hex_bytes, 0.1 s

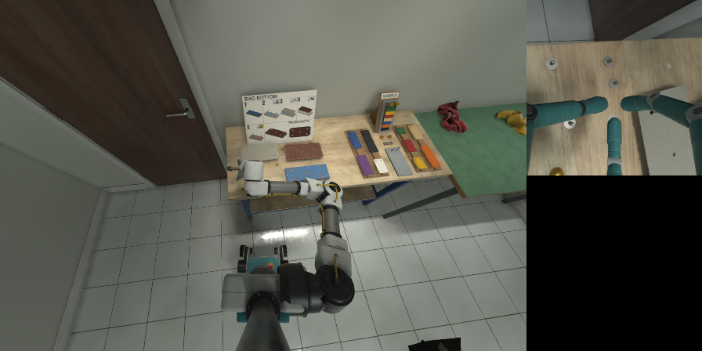R -121 852 453, -28 84 46, 53 -27 81, 16, tips 0 -14 199, 12 7 199, -12 7 199. Base. Camera 1780, 0 90 44, 100 0 0

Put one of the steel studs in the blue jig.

81B80B8518267CD806E87800800800800800800800800800800800800
